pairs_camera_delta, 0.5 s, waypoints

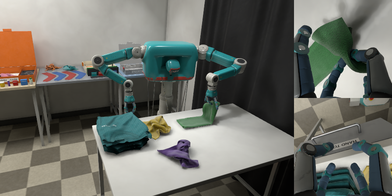R -133 103 1730, 5 98 20, 75 9 -65, 50, tips 0 -32 123, 32 0 123, 0 32 123, -31 0 123. L 494 48 1667, 9 90 43, 94 -22 27, 2, tips 0 20 121, 75 0 122, 0 4 118, -76 0 122. Base. Camera 1615, 3 -92 -39

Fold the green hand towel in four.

R: rotation rx=+0.4 ry=-0.1 rz=+0.2 grip=+1 thumb thumb_x=+0 thumb_y=+0 thumb_z=+0 index index_x=+0 index_y=+0 index_z=+0 middle middle_x=+0 middle_y=+0 middle_z=+0 ring ring_x=-1 ring_y=+0 ring_z=+0 | L: position x=-51 y=+2 z=-19 rotation rx=+0.1 ry=+0.1 rz=-0.2 grip=-2 thumb thumb_x=+0 thumb_y=-18 thumb_z=-10 index index_x=+1 index_y=+0 index_z=+0 middle middle_x=+0 middle_y=+22 middle_z=-21 ring ring_x=+0 ring_y=+0 ring_z=+0 | base forward=-1 left=+0 turn_left=+0.0
